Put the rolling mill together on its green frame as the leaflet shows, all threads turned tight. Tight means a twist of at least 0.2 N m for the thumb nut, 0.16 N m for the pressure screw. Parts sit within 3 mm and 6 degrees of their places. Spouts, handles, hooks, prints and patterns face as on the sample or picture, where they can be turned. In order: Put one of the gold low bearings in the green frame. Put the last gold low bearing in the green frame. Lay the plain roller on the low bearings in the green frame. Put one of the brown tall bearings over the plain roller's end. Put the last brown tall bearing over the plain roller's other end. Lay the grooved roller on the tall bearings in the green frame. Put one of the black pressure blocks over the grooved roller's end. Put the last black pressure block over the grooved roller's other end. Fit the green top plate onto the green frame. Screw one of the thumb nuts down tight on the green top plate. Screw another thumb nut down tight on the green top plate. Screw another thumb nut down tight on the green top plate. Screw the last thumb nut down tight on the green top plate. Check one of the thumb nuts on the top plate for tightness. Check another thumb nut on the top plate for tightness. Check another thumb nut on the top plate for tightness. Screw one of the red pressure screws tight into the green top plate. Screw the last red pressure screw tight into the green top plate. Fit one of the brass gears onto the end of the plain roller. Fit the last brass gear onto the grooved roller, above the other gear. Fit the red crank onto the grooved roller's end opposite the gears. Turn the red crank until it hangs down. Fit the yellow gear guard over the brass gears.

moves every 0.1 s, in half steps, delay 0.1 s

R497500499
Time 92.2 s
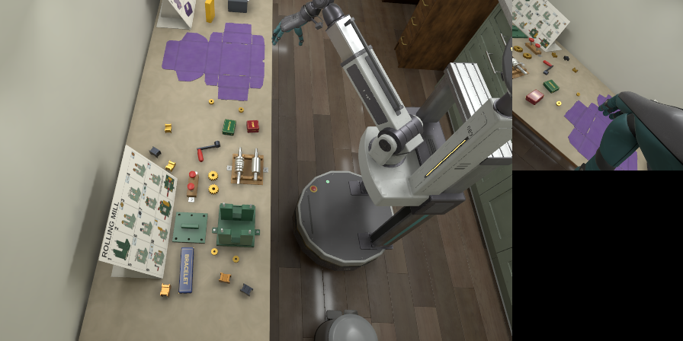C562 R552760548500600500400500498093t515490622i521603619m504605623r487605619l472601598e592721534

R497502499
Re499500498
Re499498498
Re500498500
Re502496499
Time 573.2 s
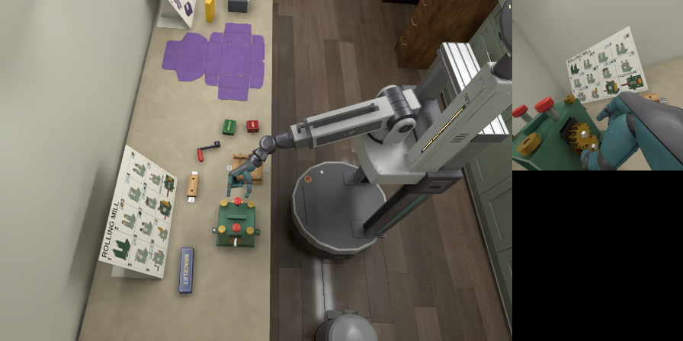C562 R501812393497545411400503505032t514512622i515582623m506535584r492530573l482531565e554786443

Rr500501503
Rl500501502
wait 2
R496494508502504499500t500503500l500501501
R492488515504512499500t500505500i500498500l500501501
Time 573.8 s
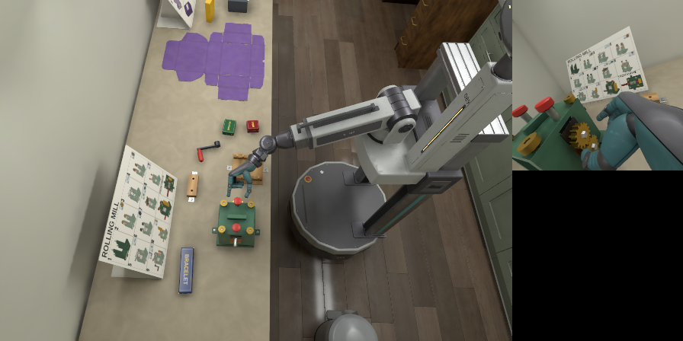C562 R501812393497545411400503505031t514513622i515582623m506536586r492532578l482532570e554786443

R482484527506522500500
R472482537508530499500i500498500
R464484543510534499500i500497500
R460490545511536496500i500497500
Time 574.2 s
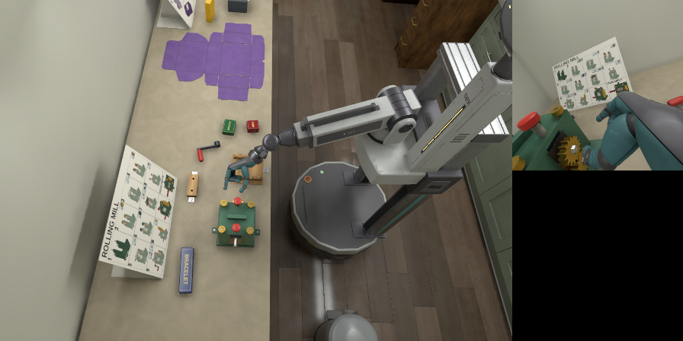C562 R496809400482550415403503522026t515517622i515580623m506536586r492532578l482532570e557782443

R461492547511538496500t501501500
R465494547511538496500t501502500i500498500
R471496547510538497500t500499500i500501500
R478498547509538495500t501509498i501491499m500499498r500499498l501500499
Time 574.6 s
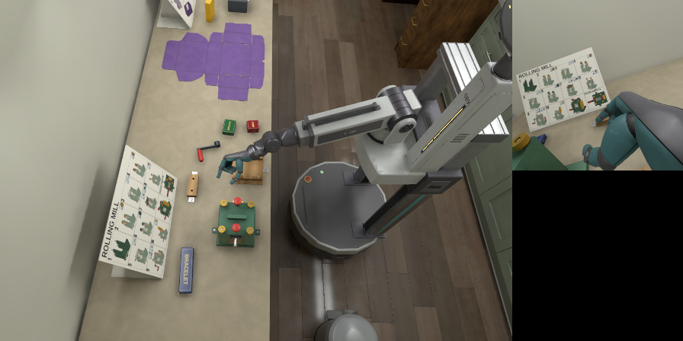C562 R488807410463557427412503547023t515519622i515577623m506536586r492532578l482532570e557777441

R484498547511540494500t500502500i500498500m500500501r500499500l500500501
R489500550510540492500t500506499i500491499m500500499r500499499l501500500
R496500552508540493500t499497501i499503500m500501501r500500501l500500501
R500500552508538493500
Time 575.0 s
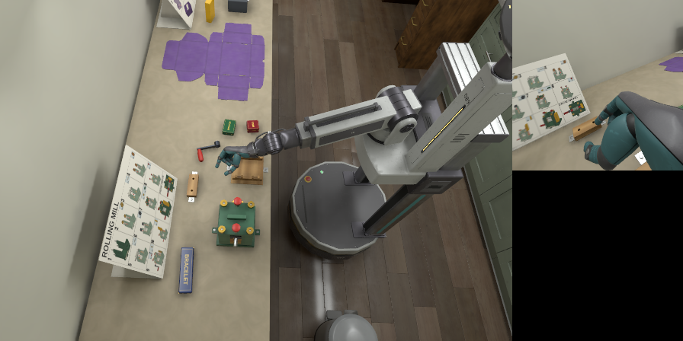C562 R485807420447563443428503570015t515523621i515570623m506536586r492531578l482532570e557775438

R505498555508538491500
R508500556508540491500
R513502559508540491500
R518502561507538489500
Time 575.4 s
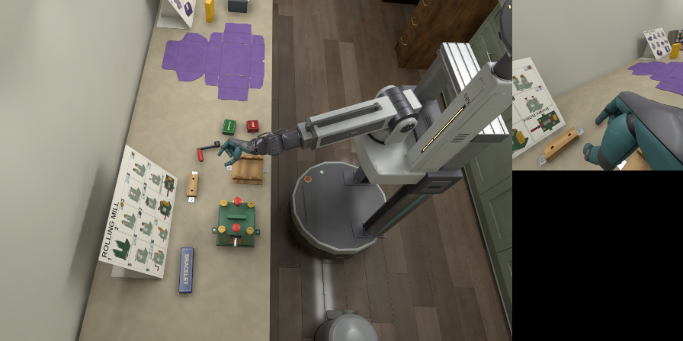C562 R487807432438568463450502587020t515520622i515575623m506537587r492531578l482532570e558772435

R523502564506538487500
R524504568504540488500
R528504571504540488500
R530504572504538488500
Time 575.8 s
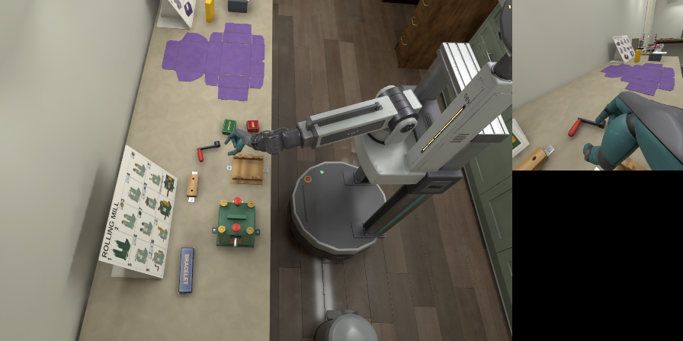C562 R492808446435574482476502597021t515520622i515575623m506537587r492531578l482532570e558770435

R533502575502538487500
R536504577502540487500
R539504580502540487500
R539504582500538487500
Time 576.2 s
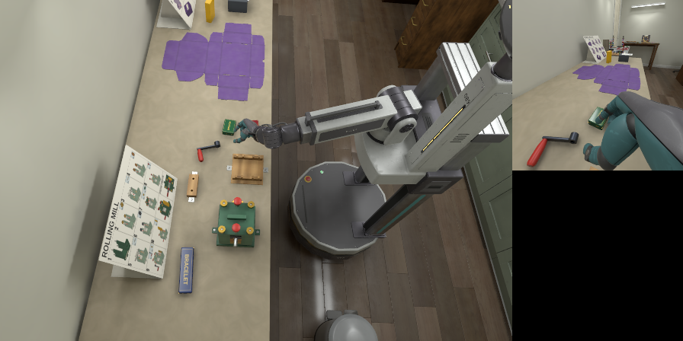C562 R500808463439580501503501600021t515520622i515575623m506537587r492531578l482532570e557768439

R543504585500538487500
R545504586500540487500
R547504586498540486500
R549504585496538487500
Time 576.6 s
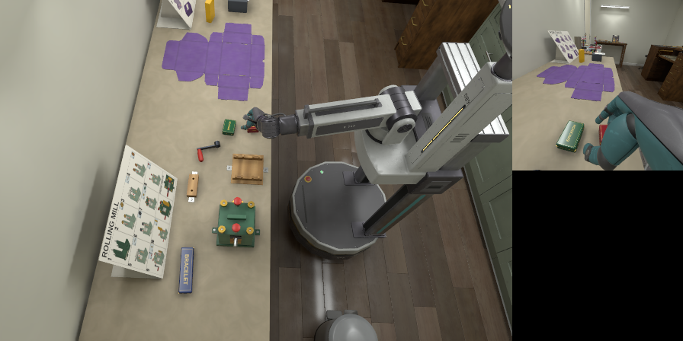C562 R510809480448584516530501595021t515520622i515575623m506537587r492531578l482532570e555767447

R551504586496538489500
R553504586496540489500
R557504582496540487500
R558504582494538487500
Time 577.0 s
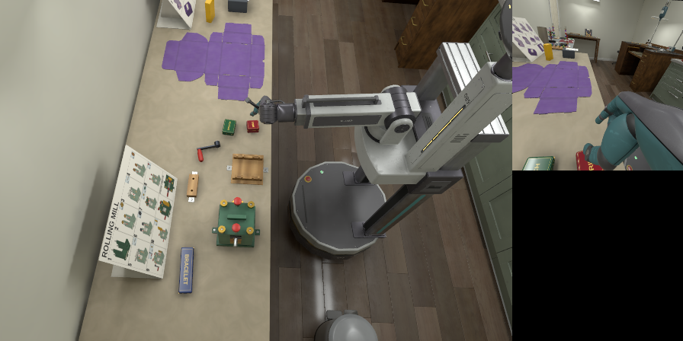C562 R522809498460588525555501583021t515520622i515575623m506537587r492531578l482532570e554766459

R562502581494538489500
R564504578494538489500
R565504576492538490500
R568504572491538490500
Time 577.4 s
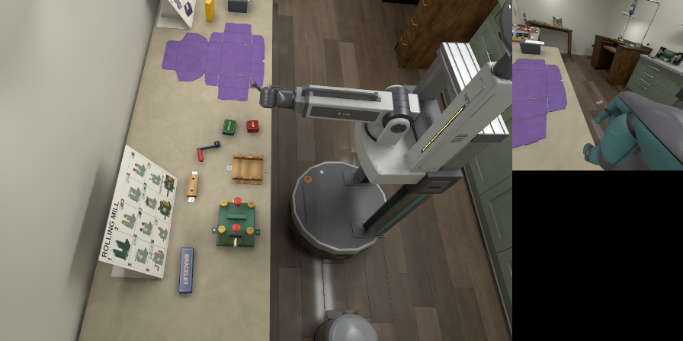C562 R536810515474592530575500566021t515520622i515575623m506537587r492531578l482532570e554765473

R571504567491540490500
R569504564491540492500
R567504562491538492500
R564504559491538492500
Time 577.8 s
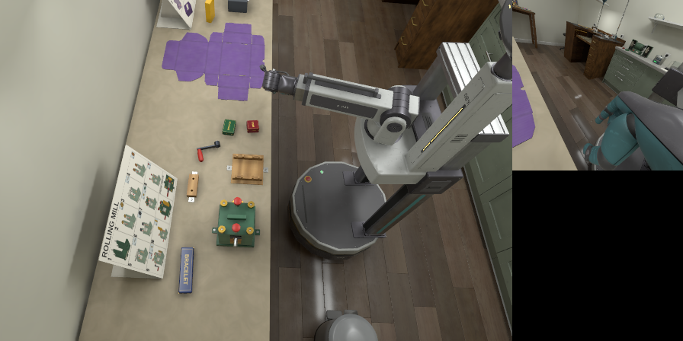C562 R551811528487595529591500542021t515520622i515575623m506537587r492531578l482532570e557764489

R552502557489536493500
R539502555490534495500
R523502545492526496500
R512502530497516497500
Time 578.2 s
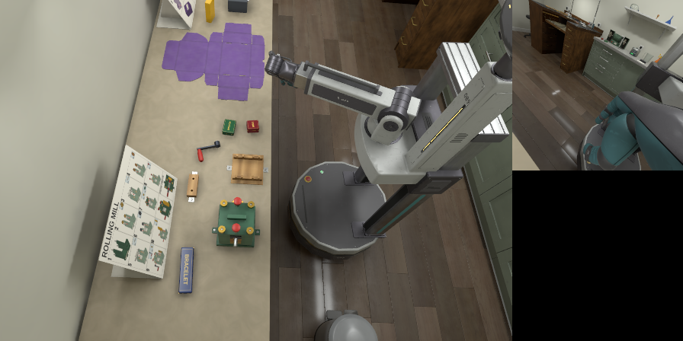C562 R562811540497597523598499518021t515520622i515575623m506537587r492531578l482532570e559763506

R504502513499508498500
hold
hold
hold
hold
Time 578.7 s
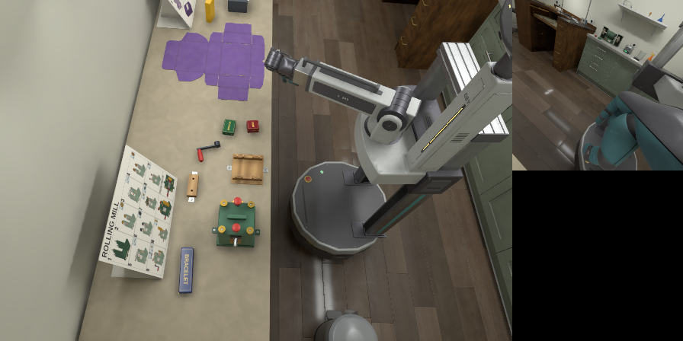C562 R563812543499597523599498513021t515520622i515575623m506537587r492531578l482532570e559763512

hold
R496500499
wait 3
B501501500
B506505500
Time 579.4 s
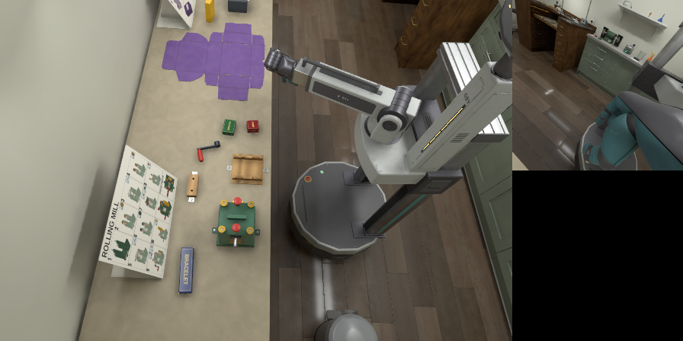C562 R563812542499597523599498513021t515520622i515575623m506537587r492531578l482532570e558763512

B513512500
B521518500
B527523500
B533528500
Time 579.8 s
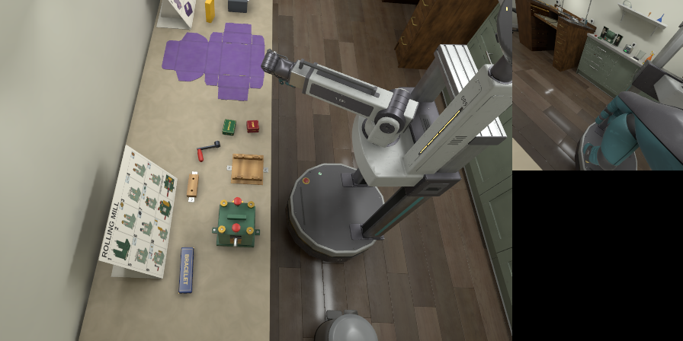C562 R558812538499597523599498513021t515520622i515575623m506537587r492531578l482532570e553764507

B538533500
B543538500
B547541500
B550543500
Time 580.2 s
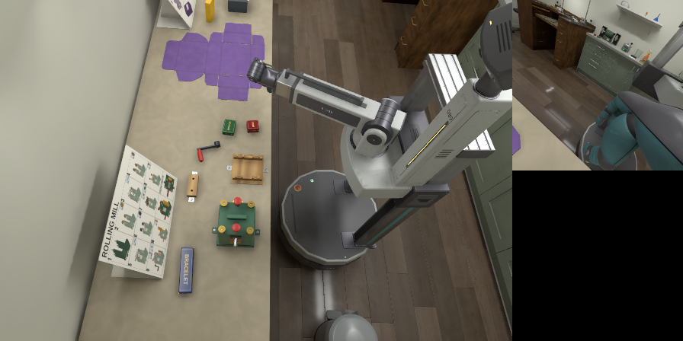C562 R543812524499597523599498513021t515520622i515575623m506537587r492531578l482532570e538764493

B552545500
B554547500
B554547500
B553546500
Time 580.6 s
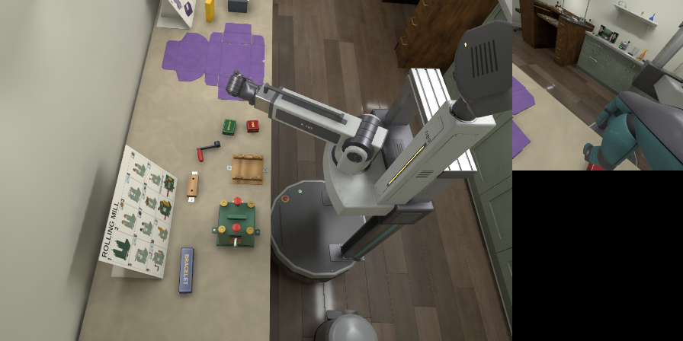C562 R521812505499597523599498513021t515520622i515575623m506537587r492531578l482532570e516763474

B551545500
B549543500
B545539500
B541536500
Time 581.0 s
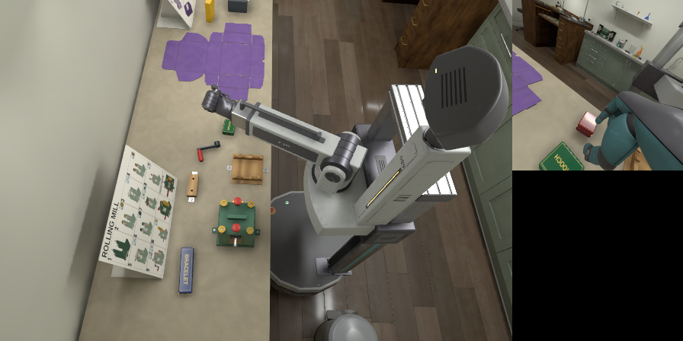C562 R500812485499597523599498513021t515520622i515575623m506537587r492531578l482532570e495763454

B536531500
B531526500
B524521500
B517515500
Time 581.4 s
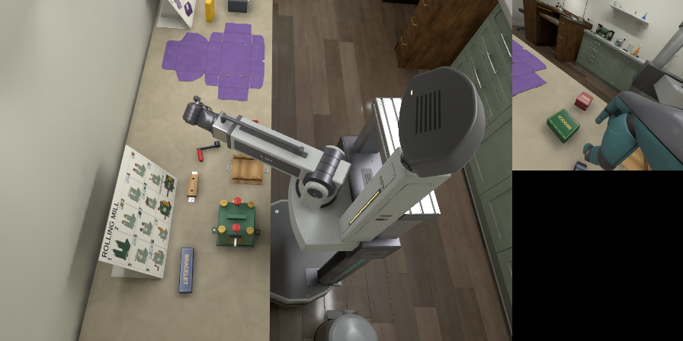C562 R484812471499597523599498513021t515520622i515575623m506537587r492531578l482532570e480763440

B510509500
hold
hold
hold
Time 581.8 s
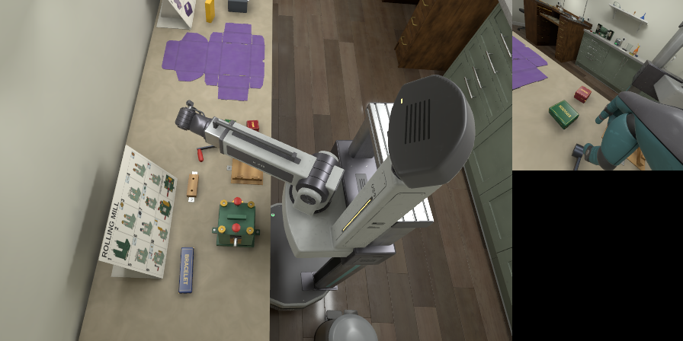C562 R479812466499597523599498513021t515520622i515575623m506537587r492531578l482532570e475763436

hold
hold
R493526498
R491550497
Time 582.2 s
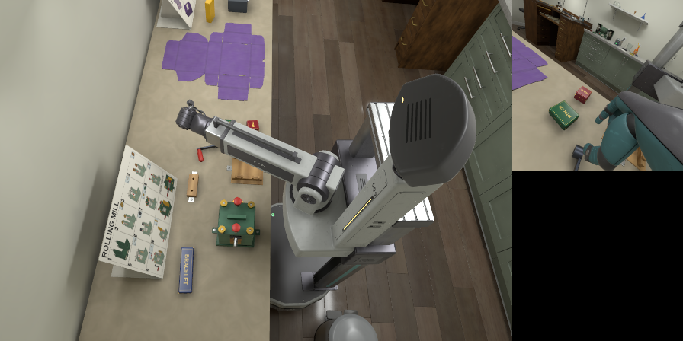C562 R480812466499597523599498513021t515520622i515575623m506537587r492531578l482532570e475763436

R489562497502500499500
R492558501
R496536501
hold
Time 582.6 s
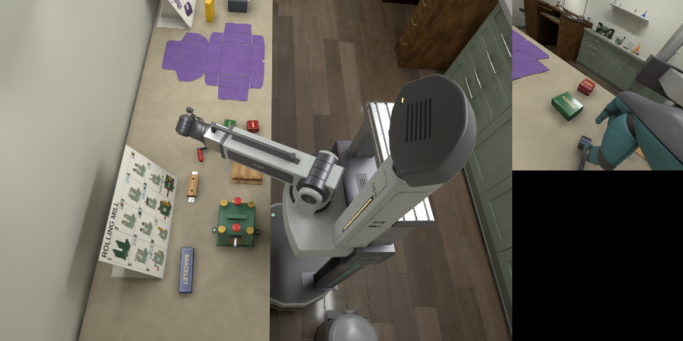C562 R478823466499597524599498513021t515520622i515575623m506537587r492531578l482532570e473773435

hold
hold
hold
R498508501
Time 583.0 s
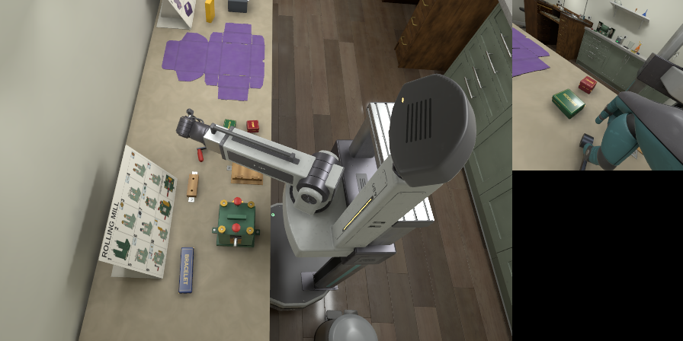C562 R478825466499597524599498513021t515520622i515575623m506537587r492531578l482532570e473774435

R498518501
R498530501
R499540503t500503500i500499500
R499542503497500499500t500504500i500496500
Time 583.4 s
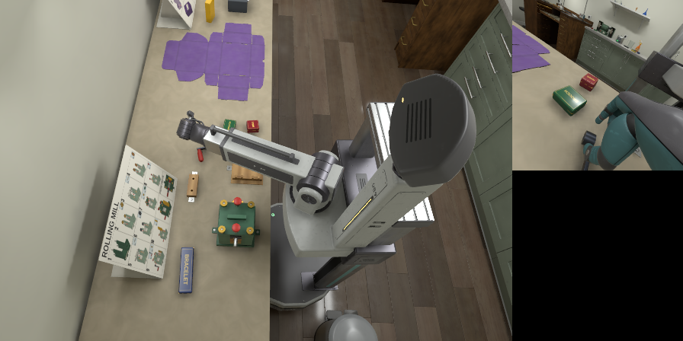C562 R478829466499597524599498513020t515520622i515575623m506537587r492531578l482532570e473777436

R499538503
R499526503t500505499r500500499
R499514503t502516496i502487498m500499497r500499497l501500498
R498506501t500501500i500501500m500499500r499500500l501500500
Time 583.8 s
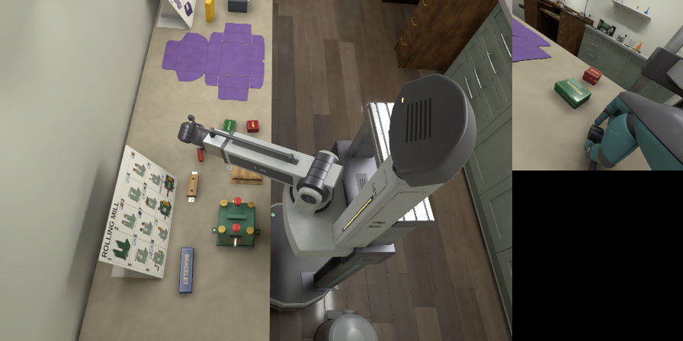C562 R478836467499597523599498513013t515526622i515571623m506537587r492531578l482532570e473784437

Rt501506498i501494499m500499499r500500498l501500499
Rt500502500i500499500m500500501r500500501l500501501
Rt502518494i502482496m500499497r500499497l501500498
Rt504530486i505469489m500498496r500499496l501499496
Rt505534482i506464485m500498496r500499496l502499496
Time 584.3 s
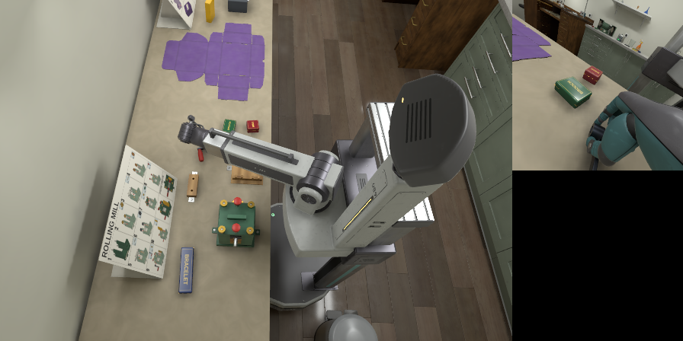C562 R478837467499597523599498513005t515531621i516567622m506535584r492531576l482532568e473784437

Rt505534482i507464485m500498496r500499496l502500496
Rm500499496r500499496l502500496
Rm500499496r500499496l501499496
Rm500499496r500499496l500499496
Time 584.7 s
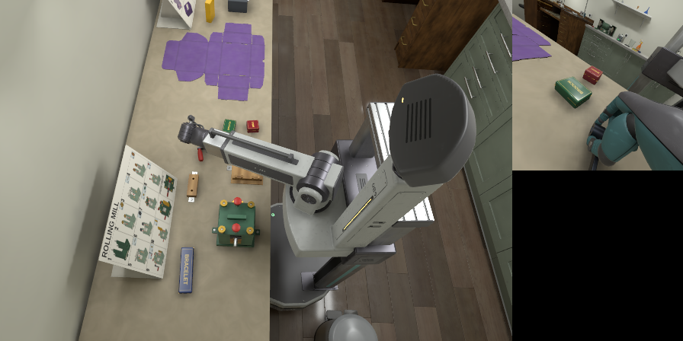C562 R478837467499597523599498513002t515532621i515566622m507533579r492529572l484531563e473784437

Rm500499496r500499496l500500497
Rm500499496r500499496l500500498
Rm500499496r500500496l500500498
hold
Rt504533482m500500497r500500497l501501499
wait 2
R498492501m500500498r500501498
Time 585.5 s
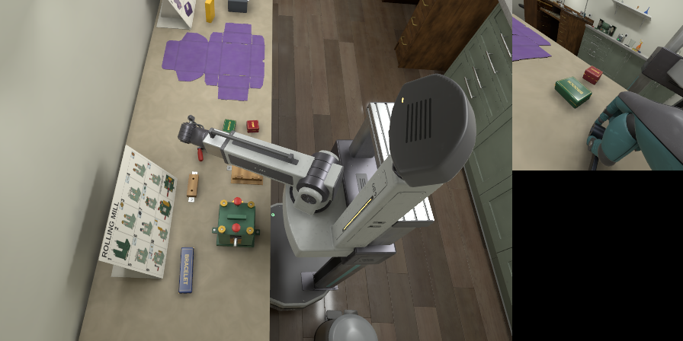C562 R478837467499597523599498513002t515532621i515566622m507532572r492528565l483531557e473784437

R498484501500498500500
R499470496498492501500
R498460492496486501500
R496456482494478502500
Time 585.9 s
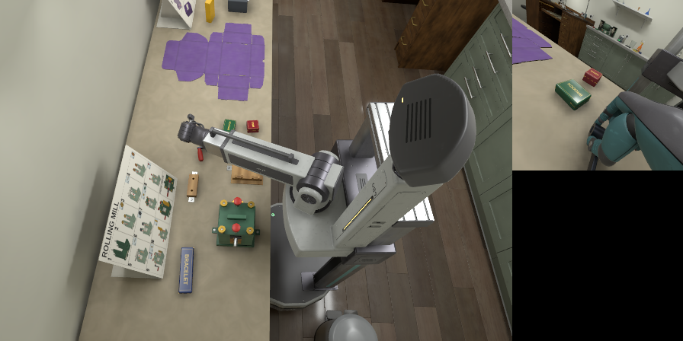C562 R478833467499598522599498516002t515532621i515566622m507532570r492529565l484531556e473781436

R494458475492470501500
R490464470489466499500
R484470465489464497500
R478476465489462497500
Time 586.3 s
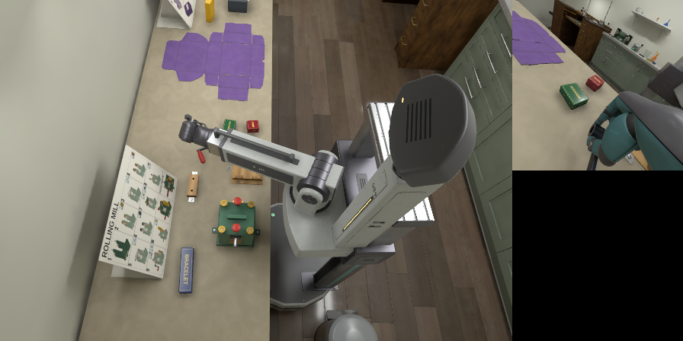C562 R477825462495599516594500535002t515532621i515566622m507532570r492529565l484531556e477773430

R472480467489462497500
R467482469490464495500
R462484468492464494500
R462486466492462494500
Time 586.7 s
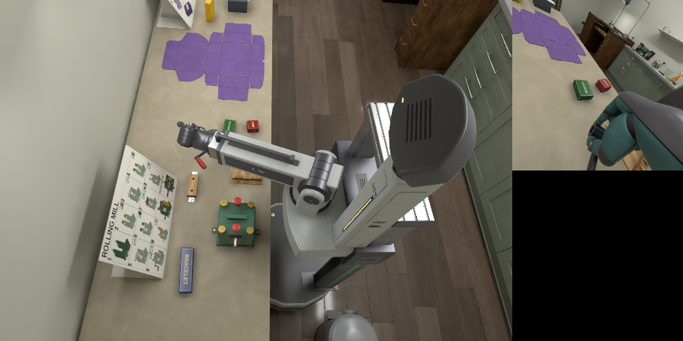C562 R472820454495600506581501559002t515532621i515566622m507532570r492529565l484531556e477769422

R463486466490462495500
R467486463492464494500
R467488463492464494500
R466488461493462492500
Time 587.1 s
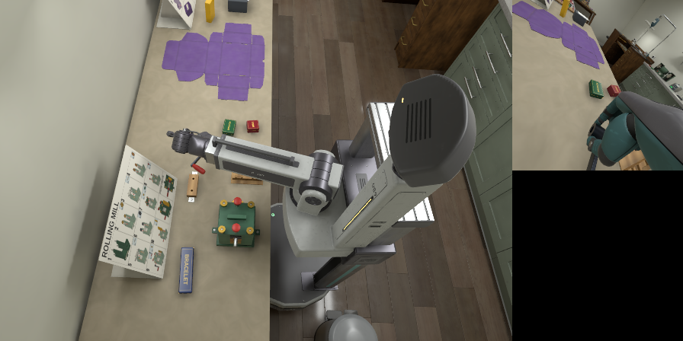C562 R464817447499600500562501579002t515532621i515566622m507532570r492529565l484531556e474766415

R468488460493462492500
R470488459493462492500
R472490459493464492500
R473490456495464491500
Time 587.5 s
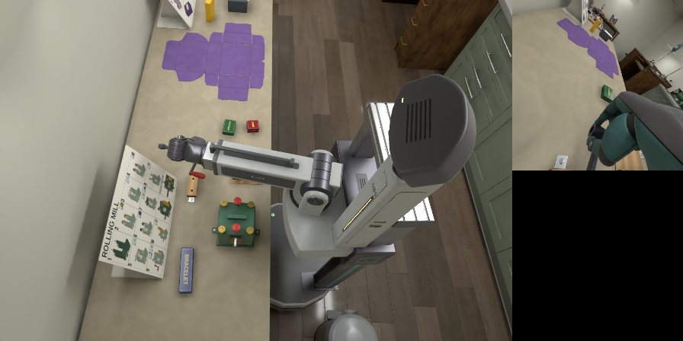C562 R458815438506600496538502593002t515532621i515566622m507532570r492529565l484531556e472763407

R473490456495462491500
R475490456495462491500
R477490455497464490500
R476490453497464490500
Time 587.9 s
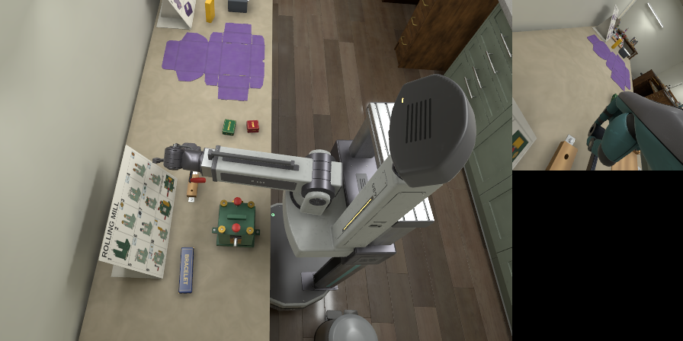C562 R452813429514599495511503599002t515532621i515566622m507532570r492529565l484531556e470762399

R478490452497464490500
R480490452499462490500
R480492452499462490500
R482492451498464488500
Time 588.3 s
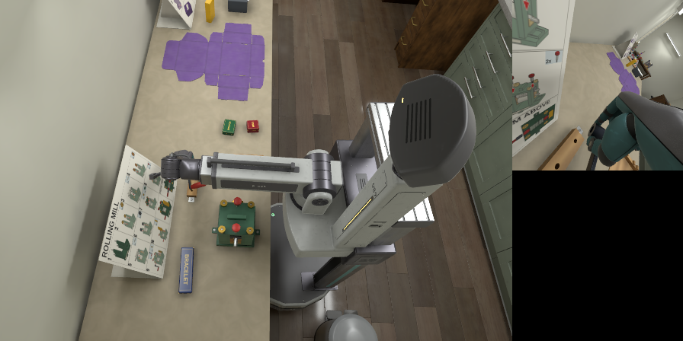C562 R448811418522597500484504599002t515532621i515566622m507532570r492529565l484531556e470760390

R484492452498464488500
R484492452501464489500
R486492450501464489500
R488492449501462489500
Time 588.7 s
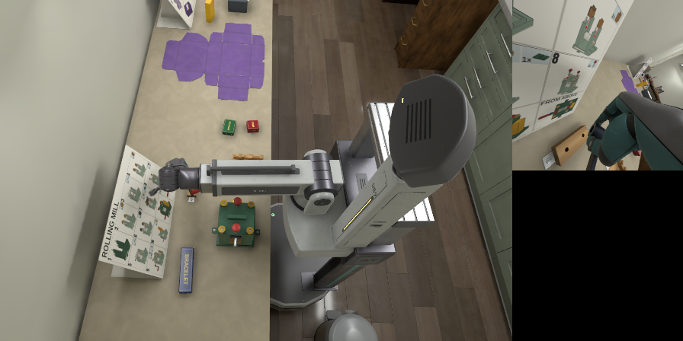C562 R445809408530595507459506591002t515532621i515566622m507532570r492529565l484531556e470759382

R488492451503464489500
R490492451503464489500
R490492451502464487500
R492492450502464487500
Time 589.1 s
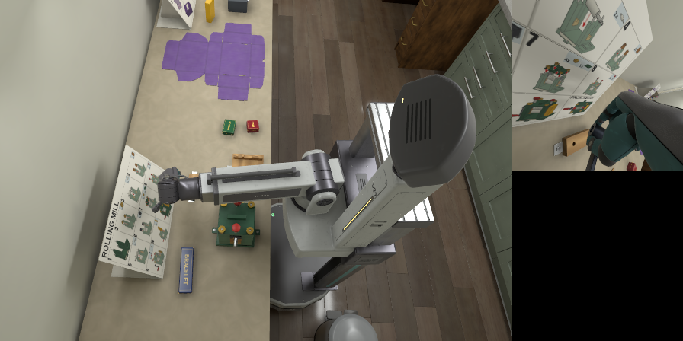C562 R443807398534592518437509577002t516532621i515566622m507532570r492529565l484531556e471758373

R493494452504464488500
R495494451504464488500
R496494451504464488500
R496492451506464487500
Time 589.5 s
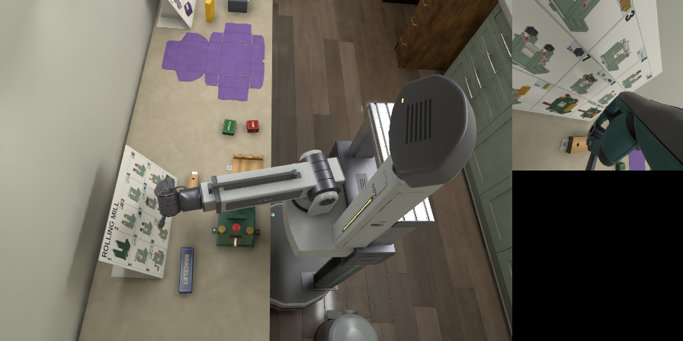C562 R442806387536588530419513558002t516532621i515566622m507532570r492529565l484531556e472757364

R498492454507466489500
R498496473502480493500
hold
hold
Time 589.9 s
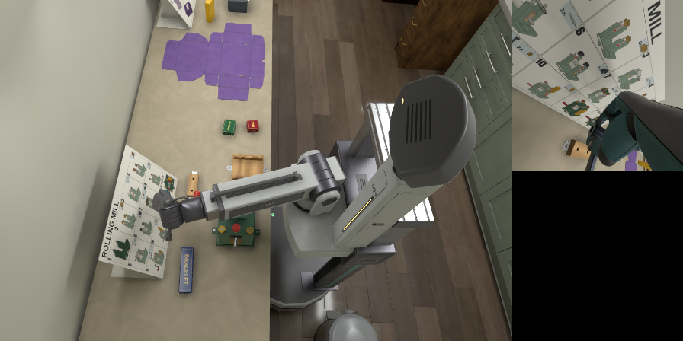C562 R441804379534584542410517539002t516532621i515566622m507532570r492529564l484531556e474756357

R499500503500500500500
hold
R497498499501498497500t503534482i507463484r499500498
R498496482503486495500
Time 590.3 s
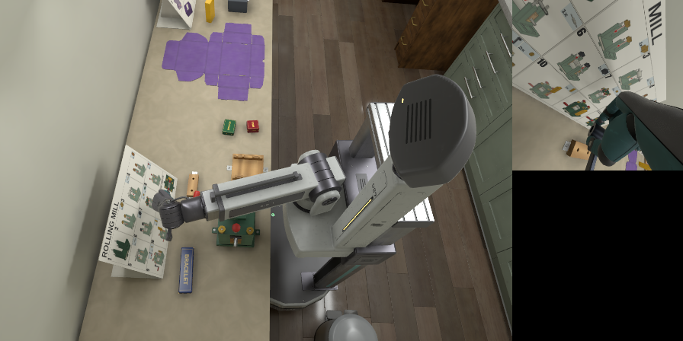C562 R441804379534584542409517539002t516532621i515566622m507532570r492529564l484531556e474756357

R498494463505472490500
R500494454509464489500
R500494454511464488500
R502494455511464488500
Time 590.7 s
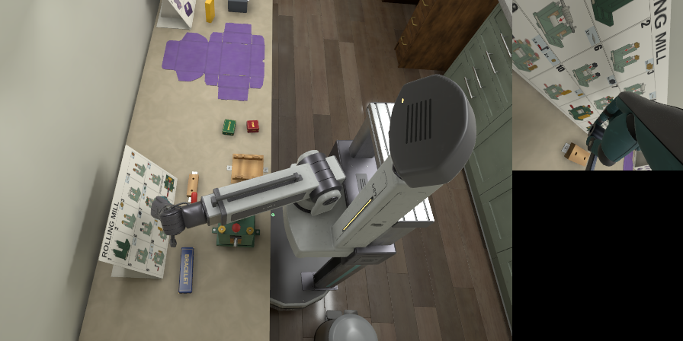C562 R441803372531580551405521524002t516532621i515566622m507532570r492529564l483531556e476756352

R502494455509464489500
R502494455509464489500
R503492457511466488500
R503492457511466490500
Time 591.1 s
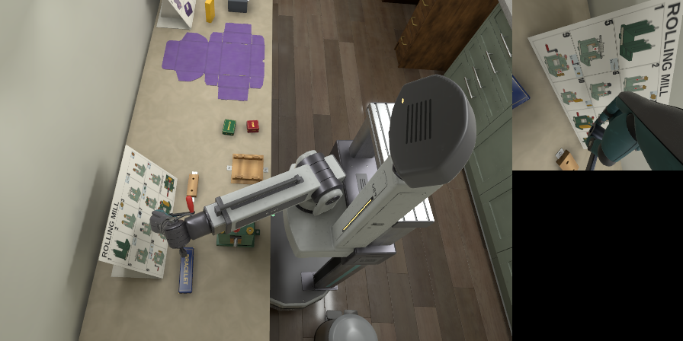C562 R441802363522574564404528500002t516532621i515566622m507532570r492529564l483531556e479756344

R503494457511466490500
R505494458513466489500
R506494460513466489500
R504494461513466489500
